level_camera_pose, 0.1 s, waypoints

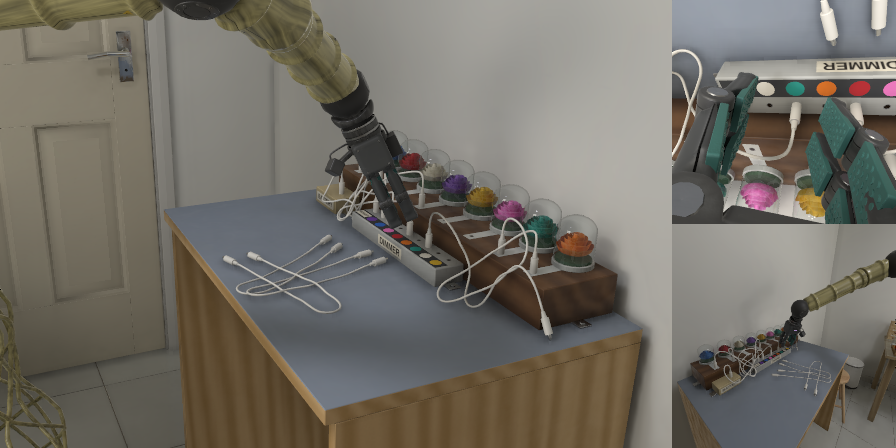R 117 473 1337, 44 90 2, -6 0 100, 51. Base. Camera 591, 1 35 94, 100 -1 0
R529618584544590502494500600051 B500500500

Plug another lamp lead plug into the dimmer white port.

R524624588553579531450500587051
